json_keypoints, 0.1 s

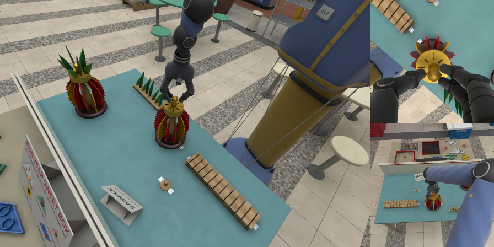R 782 -91 286, 2 -2 -100, 86 -51 2, 26, tips 0 -25 177, 15 24 178, -15 23 178. Base. Camera 1063 436 813, -37 -54 -76, -90 43 13
{"arm": {"points": [779.9, -88.7, 406.0, 762.0, -78.8, 285.5, 801.9, -102.5, 286.6], "thumb": [0.0, -25.0, 176.6], "index": [15.2, 24.4, 178.1], "middle": [-15.2, 23.5, 177.6]}, "base": [0.0, 0.0, 0.000]}

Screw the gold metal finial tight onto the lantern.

{"arm": {"points": [780.2, -88.9, 406.5, 763.5, -79.7, 286.1, 801.0, -102.0, 287.0], "thumb": [0.0, -22.0, 176.6], "index": [15.2, 21.4, 178.1], "middle": [-15.2, 23.3, 177.5]}, "base": [0.0, 0.1, 0.000]}
